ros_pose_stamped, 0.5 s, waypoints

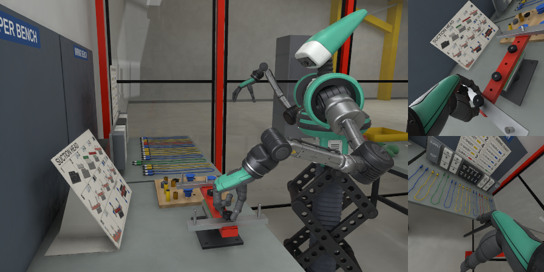R 377 -481 304, 0 0 -100, 100 0 0, 96, tips 15 -12 123, 21 106 124, 4 106 125, -13 107 122, -28 104 102. L 348 630 113, 2 0 -100, -99 12 -2, 7, tips 5 -32 124, 25 -65 126, 7 -44 70, -10 -42 61, -22 -40 56. Base. Camera 279 1348 463, 18 -96 -20, -98 -18 1
right_pose: {position: {x: 0.3766, y: -0.4806, z: 0.3038}, orientation: {x: 0.706, y: 0.709, z: -0.001, w: 0.002}}
right_gripper: {position: 0.0960}
right_thumb: {thumb_x: 0.0150, thumb_y: -0.0121, thumb_z: 0.1231}
right_index: {index_x: 0.0211, index_y: 0.1057, index_z: 0.1242}
right_middle: {middle_x: 0.0040, middle_y: 0.1063, middle_z: 0.1253}
right_ring: {ring_x: -0.0125, ring_y: 0.1067, ring_z: 0.1216}
right_little: {little_x: -0.0281, little_y: 0.1044, little_z: 0.1022}
left_pose: {position: {x: 0.3478, y: 0.6299, z: 0.1133}, orientation: {x: -0.663, y: 0.748, z: -0.008, w: 0.009}}
left_gripper: {position: 0.0074}
left_thumb: {thumb_x: 0.0046, thumb_y: -0.0321, thumb_z: 0.1235}
left_index: {index_x: 0.0251, index_y: -0.0648, index_z: 0.1259}
left_middle: {middle_x: 0.0066, middle_y: -0.0444, middle_z: 0.0697}
left_ring: {ring_x: -0.0097, ring_y: -0.0420, ring_z: 0.0615}
left_little: {little_x: -0.0216, little_y: -0.0403, little_z: 0.0561}
base: {forward: 0.0000, left: 0.0000, turn_left: 0.000}

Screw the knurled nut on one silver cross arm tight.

right_pose: {position: {x: 0.3762, y: -0.4799, z: 0.3037}, orientation: {x: 0.707, y: 0.707, z: 0.000, w: 0.000}}
right_thumb: {thumb_x: 0.0149, thumb_y: -0.0120, thumb_z: 0.1231}
left_pose: {position: {x: 0.3476, y: 0.6301, z: 0.1131}, orientation: {x: -0.663, y: 0.748, z: -0.004, w: 0.008}}
left_gripper: {position: 0.0062}
left_thumb: {thumb_x: -0.0027, thumb_y: -0.0319, thumb_z: 0.1237}
left_index: {index_x: 0.0319, index_y: -0.0632, index_z: 0.1249}
left_middle: {middle_x: 0.0066, middle_y: -0.0444, middle_z: 0.0698}
left_ring: {ring_x: -0.0097, ring_y: -0.0420, ring_z: 0.0616}
left_little: {little_x: -0.0208, little_y: -0.0404, little_z: 0.0554}
base: {forward: -0.0002, left: 0.0001, turn_left: 0.000}
